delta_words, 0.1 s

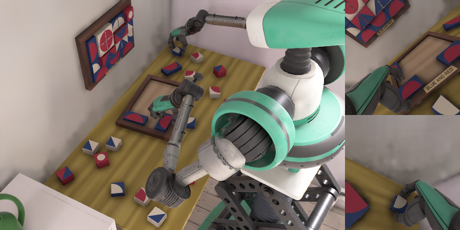R 36 1019 1416, 0 100 0, -78 0 62, 39, tips 15 17 124, 24 71 125, 7 72 125, -10 40 65, -21 39 58. L -17 987 944, 0 100 0, 89 0 -46, 56, tips 15 -11 125, 24 -83 126, 7 -82 125, -10 -41 62, -22 -40 56. Base. Camera 1045, 1 72 70, 100 -1 0

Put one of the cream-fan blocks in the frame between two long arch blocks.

R left 5 up 20 near 24 ccw 6 close 15t501515498i499493499m500494498r500500497l501500498 L right 7 up 2 near 23 cw 13t500500500i500500500m500500500r500501502l500500502 B500500500
